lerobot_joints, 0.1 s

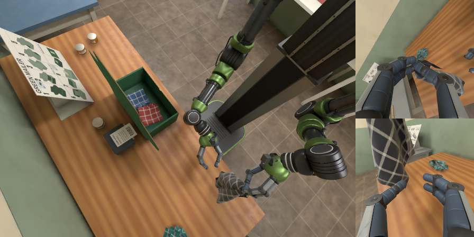R joints -19 2 75 80 -79 -2, 481 122 162, 49 83 -26, 86 -50 1, 34, tips 0 -26 145, 12 25 146, -12 25 146. L joints 8 -13 142 24 -103 31, 490 228 362, 87 7 -50, -36 -61 -71, 0, tips 0 5 142, 12 -6 145, -12 -7 145. Torso joints 748. Base. Camera 705 8 934, -28 -19 -94, -79 60 12
{"right_j1.pos": -19.0, "right_j2.pos": 1.6, "right_j3.pos": 75.4, "right_j4.pos": 80.1, "right_j5.pos": -79.5, "right_j6.pos": -1.6, "right_grip.pos": 27, "right_thumb_x.pos": 0.0, "right_thumb_y.pos": -25.7, "right_thumb_z.pos": 145.1, "right_index_x.pos": 11.5, "right_index_y.pos": 25.1, "right_index_z.pos": 146.4, "right_middle_x.pos": -11.5, "right_middle_y.pos": 25.4, "right_middle_z.pos": 146.1, "left_j1.pos": 8.0, "left_j2.pos": -12.9, "left_j3.pos": 142.1, "left_j4.pos": 23.9, "left_j5.pos": -103.3, "left_j6.pos": 31.0, "left_grip.pos": 0, "left_thumb_x.pos": 0.0, "left_thumb_y.pos": 4.9, "left_thumb_z.pos": 142.3, "left_index_x.pos": 11.5, "left_index_y.pos": -5.6, "left_index_z.pos": 144.7, "left_middle_x.pos": -11.5, "left_middle_y.pos": -7.1, "left_middle_z.pos": 145.0, "t1.pos": 747.8, "forward.pos": 0.0, "left.pos": 0.0, "turn_left.pos": 0.0}

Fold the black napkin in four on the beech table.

{"right_j1.pos": -24.3, "right_j2.pos": 1.2, "right_j3.pos": 75.7, "right_j4.pos": 84.7, "right_j5.pos": -69.6, "right_j6.pos": -2.9, "right_grip.pos": 24, "right_thumb_x.pos": 0.0, "right_thumb_y.pos": -22.3, "right_thumb_z.pos": 144.6, "right_index_x.pos": 11.5, "right_index_y.pos": 22.4, "right_index_z.pos": 145.9, "right_middle_x.pos": -11.5, "right_middle_y.pos": 22.9, "right_middle_z.pos": 146.1, "left_j1.pos": 8.0, "left_j2.pos": -12.9, "left_j3.pos": 142.1, "left_j4.pos": 23.9, "left_j5.pos": -103.3, "left_j6.pos": 30.9, "left_grip.pos": 0, "left_thumb_x.pos": 0.0, "left_thumb_y.pos": -4.0, "left_thumb_z.pos": 138.1, "left_index_x.pos": 11.5, "left_index_y.pos": 1.5, "left_index_z.pos": 141.6, "left_middle_x.pos": -11.5, "left_middle_y.pos": 1.9, "left_middle_z.pos": 141.0, "t1.pos": 747.8, "forward.pos": 0.1, "left.pos": -0.1, "turn_left.pos": 0.0}
